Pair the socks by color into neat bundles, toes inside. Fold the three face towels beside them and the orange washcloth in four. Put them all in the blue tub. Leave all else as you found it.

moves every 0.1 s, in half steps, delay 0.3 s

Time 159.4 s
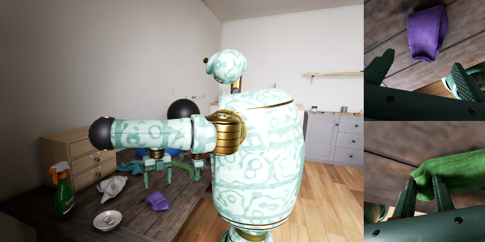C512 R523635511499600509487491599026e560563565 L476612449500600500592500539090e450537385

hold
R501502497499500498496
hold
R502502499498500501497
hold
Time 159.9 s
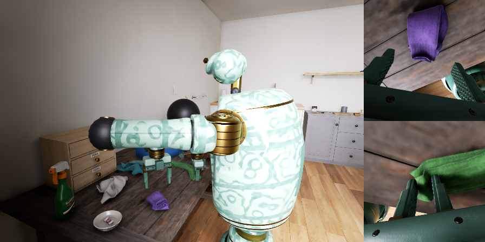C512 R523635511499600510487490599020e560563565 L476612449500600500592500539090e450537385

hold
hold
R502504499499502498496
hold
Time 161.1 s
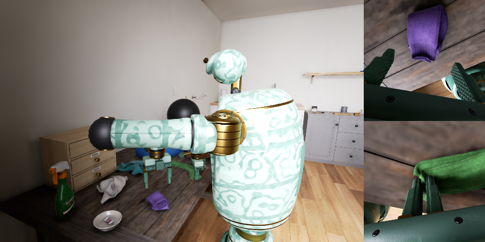C512 R523635511499600509487491599004e560563565 L476612449500600500592500539090e450537385

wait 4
R503490501488500499500
R502478504479502497500
R501472506476502496500
R500472509476500496500
R499472512474500497500
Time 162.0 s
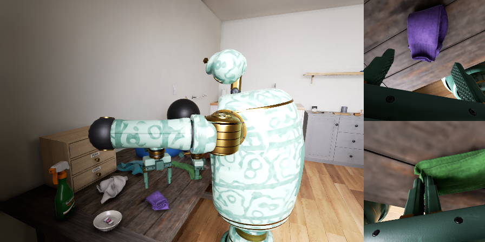C512 R523633511500600504487496599004e564561567 L475612449500600500592500539090e450537385

R499472516471500496500
R498476519471500496500
R497480521470500497500
R498488523469500495500
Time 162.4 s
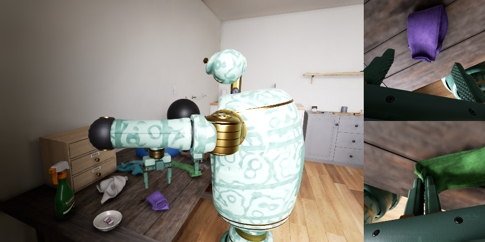C512 R523627513502599485488515598004e574556570 L476612449500600500592500539090e450537385

R498494523469502495500
R499496525467502496500
R498496528468500498500
R496502529471500496500
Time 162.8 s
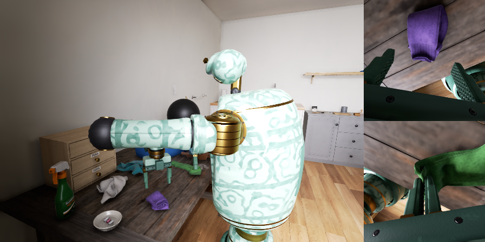C512 R522624518505593463488537592004e581553571 L476612449500600500592500539090e450537385

R496508529474500497500
R498512528474500497500
R498516528477500498500
R498518528484500499500
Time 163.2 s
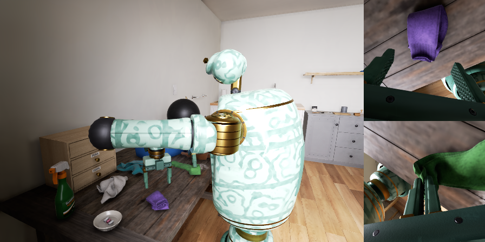C512 R521624525507582443490557581004e583554571 L476612449500600500592500539090e450537385

R497518526493500499500
R496518524497500499500
R500516522497500499500
R500510513497500499500
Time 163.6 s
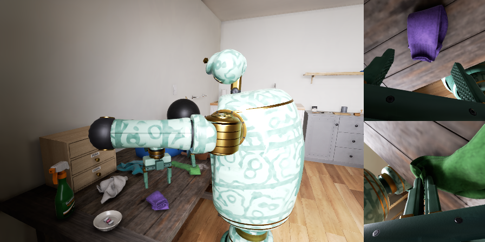C512 R521627531508572431491569572004e581557570 L476612449500600500592500539090e450537385

hold
R500500500
hold
hold
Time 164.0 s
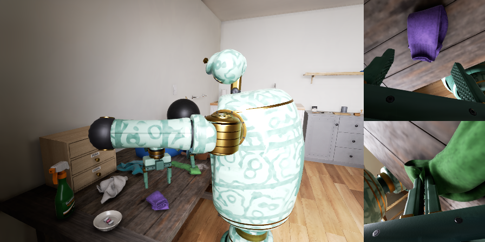C512 R520630535509571430491571570004e580559570 L476612449500600500592500539090e450537385

hold
R502498499500500500510
R502496499
hold
R500496500500500500508
R500496500
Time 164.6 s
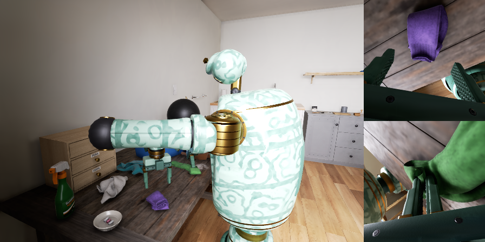C512 R520630535509571430491571570014e580558570 L476612449500600500592500539090e450537385

R500496500
hold
hold
hold
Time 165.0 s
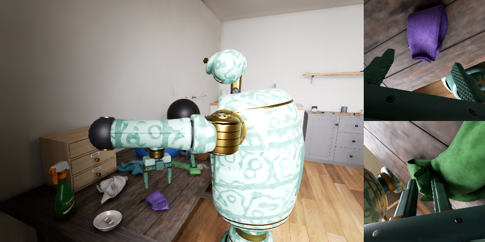C512 R520629535509571430491571570022e580558570 L476612449500600500592500539090e450537385

R500494518
R499490536
R496486537
R493486532501498502503
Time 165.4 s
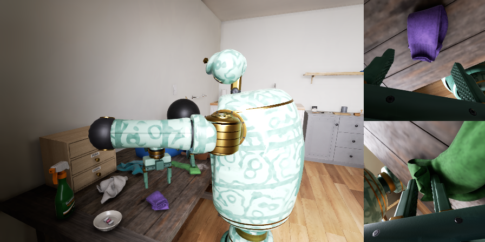C512 R520629536509571430491571570022e580558570 L476612449500600500592500539090e450537385

R490484525508492507500
R487482519518484514503
R486478518521480517500
R484476517521480517503
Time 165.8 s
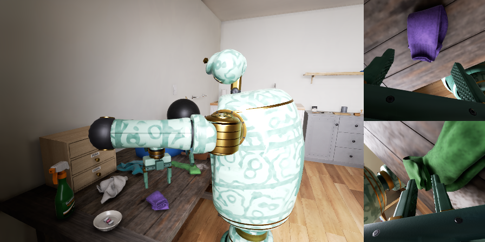C512 R519626544509573432488569572025e579557570 L476612449500600500592500539090e450537385

R485476516521480517500
R484478518521480517500
R482484518520480515500
R481490516520480515503
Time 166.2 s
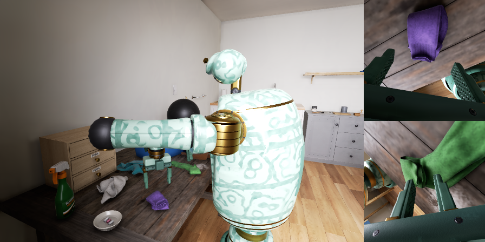C512 R515621548508584446469554578030e579553571 L476612449500600500592500539090e450537385

R479496517520478515500
R479498517520474510500
R476500516522472509500
R471502514522472509500
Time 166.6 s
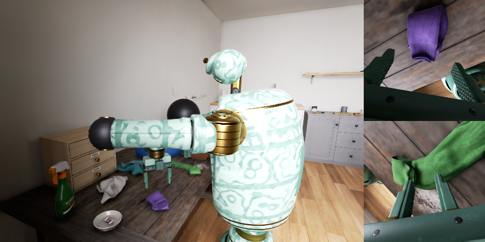C512 R511619551505592461451537579033e578552571 L476612449500600500592500539090e450537385

R471502514521474508500
R468500513521474508503
R466500512520472510500e474496497
R465500510520472510500
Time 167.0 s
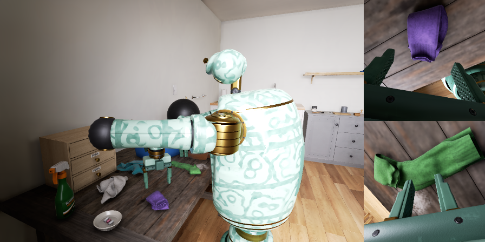C512 R505619555506597478434521572033e573553570 L476612449500600500592500539090e450537385

R463500511522474509500
R465498510520476508500
R478498504512484506500
hold
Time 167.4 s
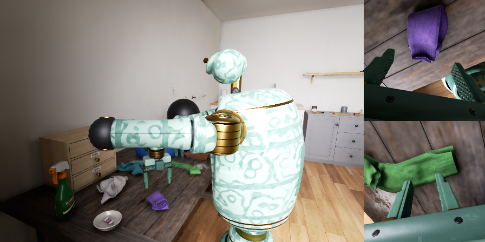C512 R497619558502600495419505558036e567553570 L476612449500600500592500539090e450537385

R500500500503500501500
hold
hold
hold
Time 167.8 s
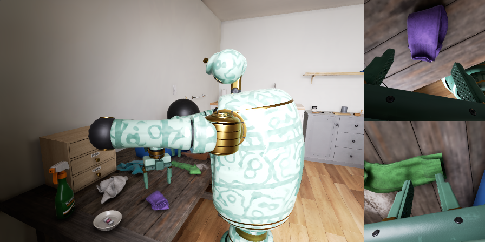C512 R494619558500600500415500553036e565553569 L476612449500600500592500539090e450537385

hold
R502498499
R503498501
hold
R502500499
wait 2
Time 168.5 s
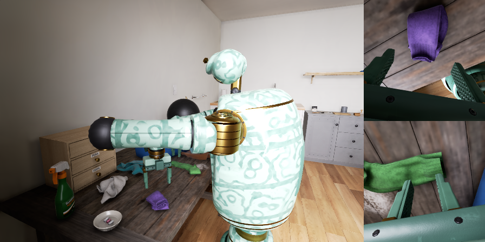C512 R495619558500600501415500553036e565553569 L476612449500600500592500539090e450537385

R493518508497500499500
R485536514496500497500
R485542514498500496500
R488538512498500496500
R492532511498500496500
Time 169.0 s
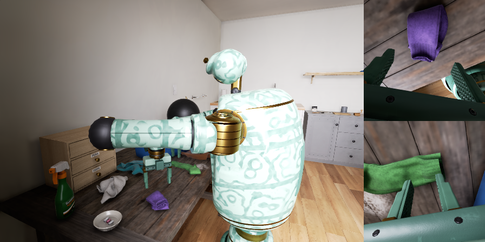C512 R493623560501600499415502553036e563555568 L476612449500600500592500539090e450537385

R496528506
R498524501
R500520500500500500500
R500516500
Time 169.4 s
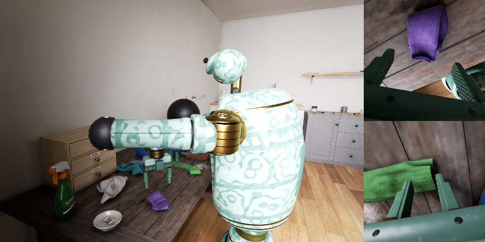C512 R491631562504600498415505553036e559559566 L476612449500600500592500539090e450537385

R500514500
hold
hold
hold
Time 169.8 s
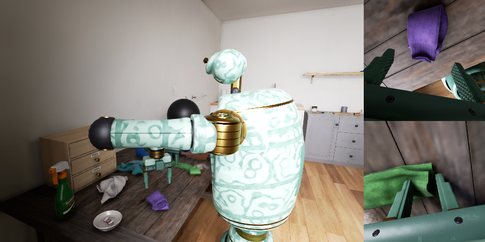C512 R491634562504600497415505553035e558561565 L476612449500600500592500539090e450537385

R502508499500500500496
hold
hold
hold
R502506499499500498496
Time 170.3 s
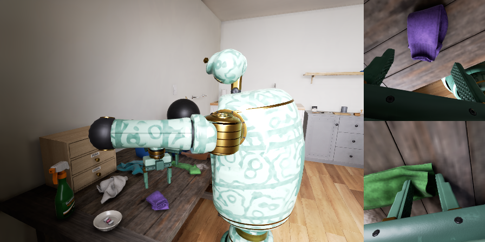C512 R491634562504600498415504553032e558561565 L476612449500600500592500539090e450537385

hold
R502506499499500498496
hold
R502506499500500500496
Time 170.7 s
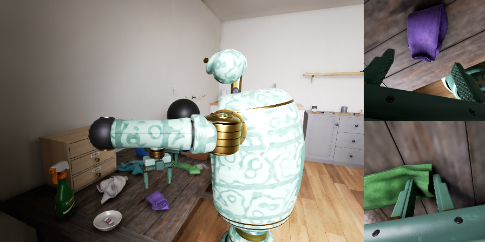C512 R490634562504600498415505553028e558561565 L476612449500600500592500539090e450537385

hold
hold
hold
R502506499500498500496
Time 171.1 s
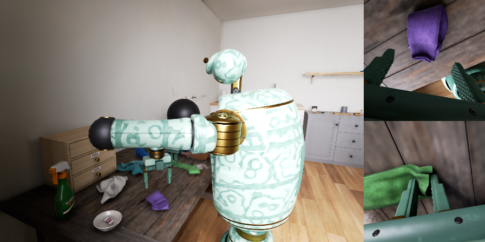C512 R490634562504600497416505553020e558561565 L476612449500600500592500539090e450537385

hold
R502506499500500500497
hold
R503506501500500500496
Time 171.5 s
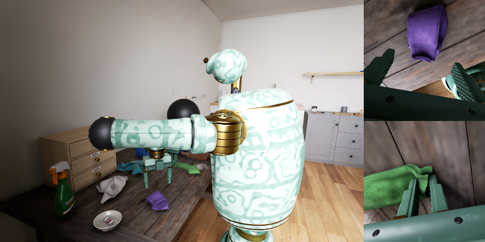C512 R490634562504600497415505553017e558561565 L476612449500600500592500539090e450537385

hold
R502508499500500500497
hold
R500508500500500500497
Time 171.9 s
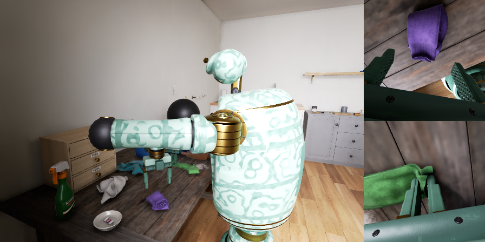C512 R491634562504600497415505553011e558561565 L476612449500600500592500539090e450537385

hold
hold
hold
hold
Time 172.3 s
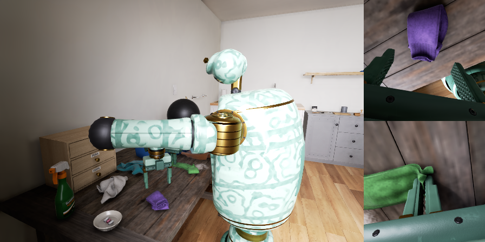C512 R491634562504600497415505553005e558561565 L476612449500600500592500539090e450537385

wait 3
R505486497505502506500
R509466496509504514500
R513454494510504515500
R515450490510506515500
R522450485512512516500
R526452481513516518500
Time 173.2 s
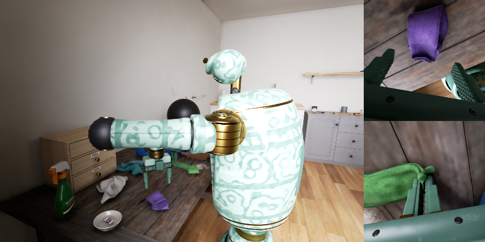C512 R492628562496600503416495555005e564558568 L476612449500600500592500539090e450537385

R531458476514516520500
R534466473516518519500
R532478474514518515500
R529488477512516512500
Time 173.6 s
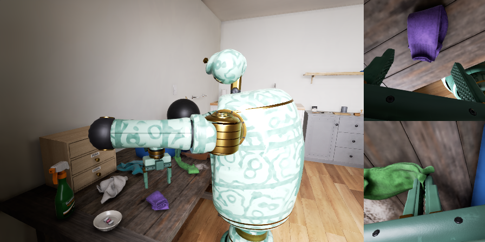C512 R498618558483598514424478562005e575553571 L476612449500600500592500539090e450537385

R527496478512514512500
R524496475512514512500
R525496473511516510500
R527498472513516509500
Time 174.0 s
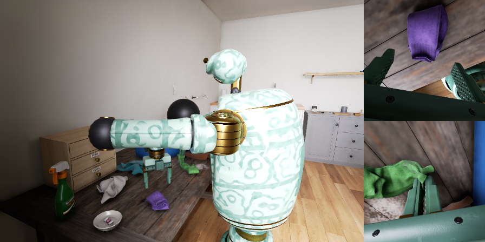C512 R504615552475593526436464567005e581552571 L476612449500600500592500539090e450537385

R528506467516518510500
R530514461516520510500
R533522458516522510500
R532528456516522510500e452544483
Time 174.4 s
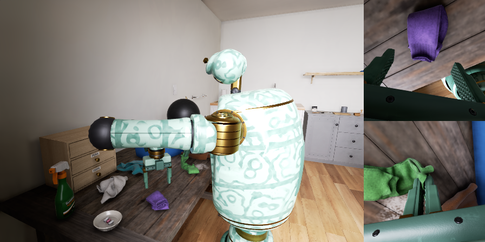C512 R510615546472588539448452571005e579555570 L476612449500600500592500539090e450537385

R530532457512518507500
R528534460507512506500
R528536465506510504500
R525536468505508502500
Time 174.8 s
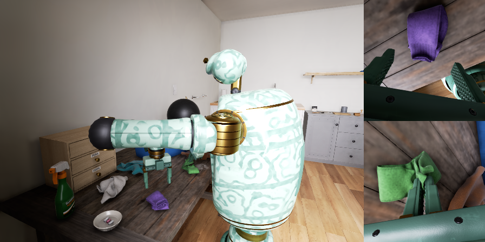C512 R517621536473581552462442572005e571564567 L476612449500600500592500539090e450537385

R515522480503506501500
hold
R502500499500500500500
hold
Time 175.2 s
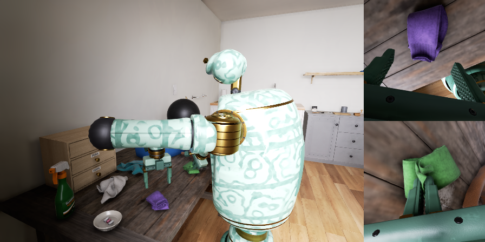C512 R521628530475579556468438572005e567573563 L476612449500600500592500539090e450537385

hold
R500498500500500500510
R500498500500500500508
R502498499
R502496499500500500505
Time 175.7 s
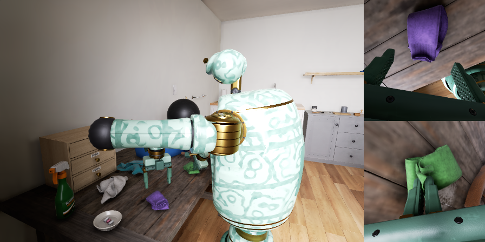C512 R521628530475579556468438572005e567573562 L476612449500600500592500539090e450537385

hold
hold
R500498500
hold
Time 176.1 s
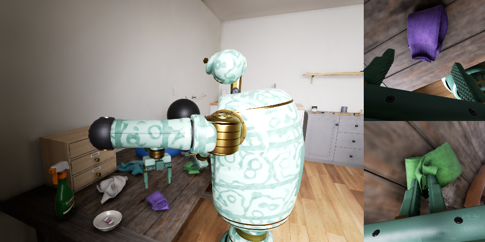C512 R522628530475579556467438572020e567573563 L476612449500600500592500539090e450537385

hold
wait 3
R507500488492500497500
R513500476483500492500
R512498474480500492500
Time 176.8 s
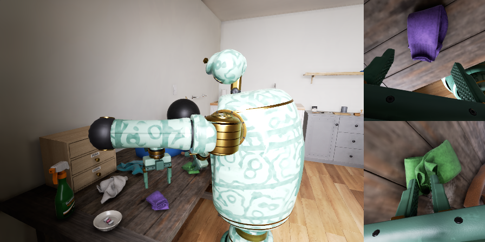C512 R521627530475579556468438572020e567573563 L476612449500600500592500539090e450537385

R509498478480500492500
R508498483480502492500
R507496488480502492506
R506492493479510492500
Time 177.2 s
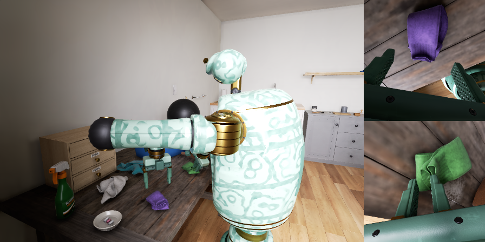C512 R524627525480587545464451579020e568571564 L476612449500600500592500539090e450537385

R503488496477520493506
R500482500475524494500
R500478504476524496507
R501476506476524496500
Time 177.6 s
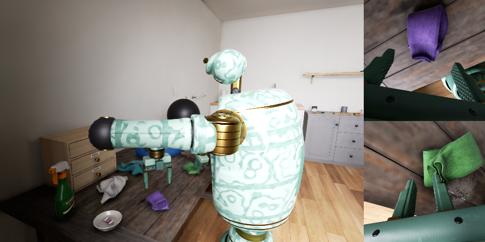C512 R525626523488594532469466589032e570567566 L476612449500600500592500539090e450537385

R498474505476524496506
R496476506475524494500
R496480506478524495506
R497482508486528498500
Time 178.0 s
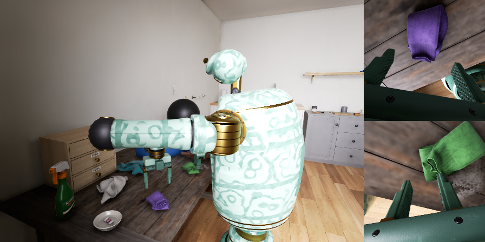C512 R524621524495599515485484598045e576560569 L476612449500600500592500539090e450537385

R495486509496534500506
R495488509498536501500
R495488509498536501507
R494486512500536500500
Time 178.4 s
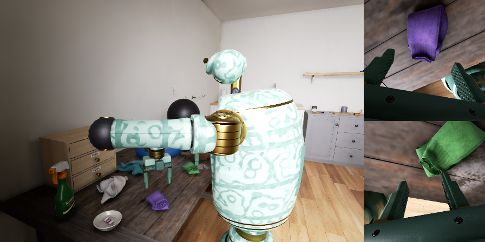C512 R523617526498600505506495600057e579557570 L476612449500600500592500539090e450537385

R494488512500536500506
R494490512498534501500
R496490511497534499506
R496488511500536500500
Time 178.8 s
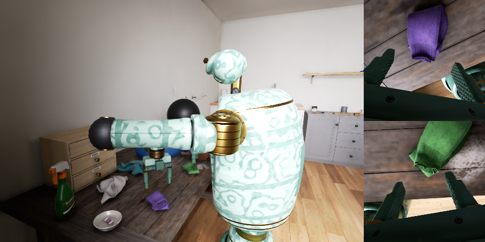C512 R522614528499600504534497594070e579554571 L476612449500600500592500539090e450537385

R494490512500536500506
R494492512498536501500
R494492512498536501507
R494494512498536501500
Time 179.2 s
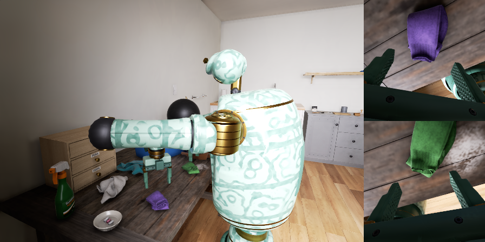C512 R521612531500600503558498582082e579553571 L476612449500600500592500539090e450537385

R494496512498534501506
R494496512500534500500
R494498512500534500500
R496498506500520500500
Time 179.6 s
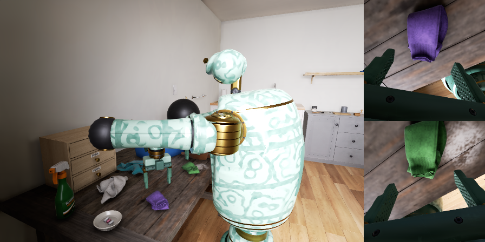C512 R519611533500600500577500563095e580551571 L476612449500600500592500539090e450537385

R499498503500506500500
hold
hold
R497522504500502500497 L499522503500494500500
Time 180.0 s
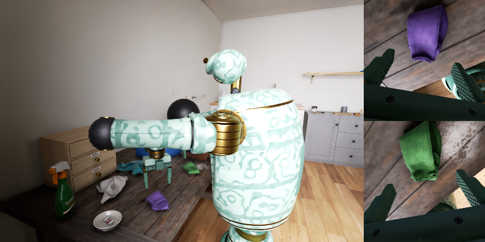C512 R519610535501600500587499550095e580551571 L476612449500600500592500539090e450537385

R495542509500504500495 L499542507500490500500
R494548512500506500500 L500548509500490500500
R494546510501506502500 L499544507500490500500
R496542506501506502500 L500542504500488500500
R499538503500506500500 L501540502503490501500
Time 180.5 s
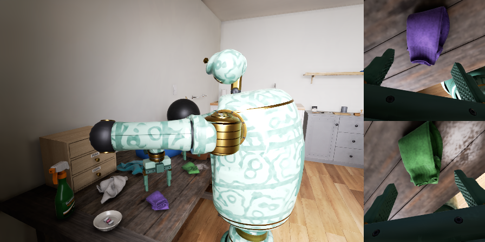C512 R518616537501600500588499548090e580554571 L475618450500600500590500543090e450542387

R501536502 L500536500503494501500
R500534500500500500497 L500532500
R502532499501500502497 L500530500
R502528499 L500530500
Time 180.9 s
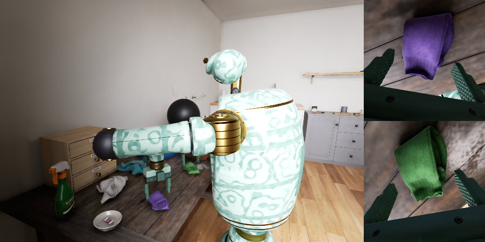C512 R517626538501600500590499544090e579558570 L475627451500600500587500549090e451548388

R502526499 L502528499
R500522500 L502522499
R502512499 L502512499
hold
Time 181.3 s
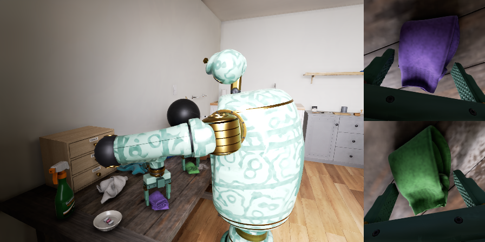C512 R517633538500600500590500544087e579561569 L475634451500600500587500550090e452553389

L500500500
R499500498
R499500498500500500496 L500500500500500500496
hold
